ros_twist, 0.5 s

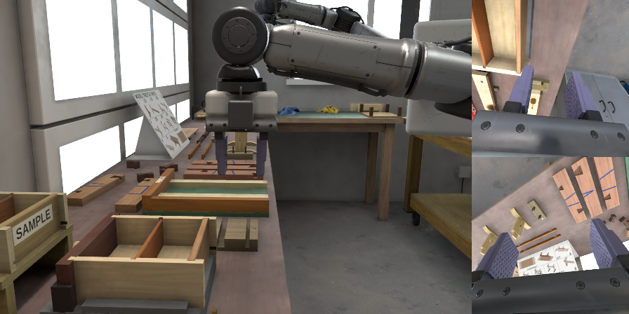R 560 -158 391, 0 0 -100, 0 100 0, 94. L 297 723 202, 1 1 -100, -94 -34 -1, 42. Base. Camera 84 1242 330, 38 -90 -20, -92 -39 0

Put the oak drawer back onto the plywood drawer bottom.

right_twist: {linear: {x: 0.000, y: 0.000, z: 0.000}, angular: {x: 0.00, y: 0.00, z: 0.00}}
right_gripper: {position: 0.094}
left_twist: {linear: {x: -0.010, y: -0.004, z: 0.005}, angular: {x: 0.00, y: 0.00, z: 0.00}}
left_gripper: {position: 0.045}
cmd_vel: {linear: {x: 0.000, y: 0.000}, angular: {z: 0.000}}
